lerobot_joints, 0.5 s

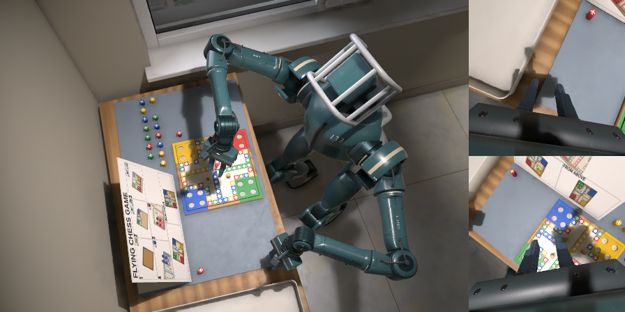R joints 123 40 -105 107 -81 70 40, 493 -119 211, 38 18 -91, 43 -90 0, 29. L joints 88 58 -81 112 -105 78 44, 510 233 111, 42 -9 -90, -18 -98 2, 32. Torso joints 248. Base. Camera 734 369 1576, -22 -33 -92, -81 59 -2
{"right_j1.pos": 122.8, "right_j2.pos": 40.5, "right_j3.pos": -105.2, "right_j4.pos": 106.9, "right_j5.pos": -80.6, "right_j6.pos": 70.3, "right_j7.pos": 40.4, "right_grip.pos": 26, "left_j1.pos": 88.0, "left_j2.pos": 57.9, "left_j3.pos": -80.7, "left_j4.pos": 111.9, "left_j5.pos": -105.3, "left_j6.pos": 78.3, "left_j7.pos": 44.5, "left_grip.pos": 29, "t1.pos": 247.6, "forward.pos": 0.0, "left.pos": 0.0, "turn_left.pos": 0.0}

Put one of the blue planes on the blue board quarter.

{"right_j1.pos": 121.6, "right_j2.pos": 51.6, "right_j3.pos": -112.2, "right_j4.pos": 105.3, "right_j5.pos": -88.5, "right_j6.pos": 70.7, "right_j7.pos": 46.2, "right_grip.pos": 26, "left_j1.pos": 88.0, "left_j2.pos": 57.9, "left_j3.pos": -80.7, "left_j4.pos": 111.9, "left_j5.pos": -105.3, "left_j6.pos": 78.3, "left_j7.pos": 44.5, "left_grip.pos": 29, "t1.pos": 247.6, "forward.pos": 0.0, "left.pos": 0.1, "turn_left.pos": 0.0}
